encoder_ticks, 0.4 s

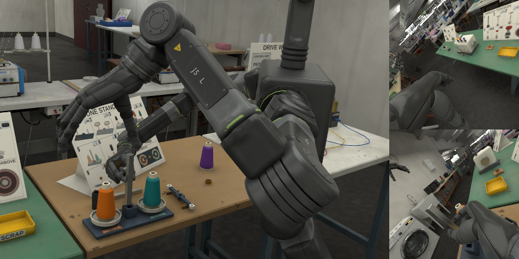R joints 68 34 -105 65 -1 59 140, 428 -50 147, -68 69 -26, 71 70 -1, 3, tips 15 35 125, 15 62 126, 7 45 64, -10 43 57, -22 42 52. L joints 115 91 -74 121 84 -99 43, 332 433 452, 0 -1 -100, -96 -29 1, 96, tips 15 12 123, 21 -106 124, 4 -106 125, -13 -107 122, -28 -104 102. Torso joints 378. Base. Camera 93 1070 711, 12 -94 -32, -99 -15 7
2823,2439,848,2792,2033,2722,3642,3,15,35,125,15,62,126,7,45,64,-10,43,57,-22,42,52,3353,3080,1209,3422,3006,917,2540,96,15,12,123,21,-106,124,4,-106,125,-13,-107,122,-28,-104,102,378,0,0,2048

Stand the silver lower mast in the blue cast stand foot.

2813,2447,849,2801,2040,2715,3645,0,16,43,123,16,53,124,7,45,64,-10,43,57,-21,41,51,3353,3080,1209,3422,3006,917,2540,96,15,12,123,21,-106,124,4,-106,125,-13,-107,122,-28,-104,102,378,0,0,2048
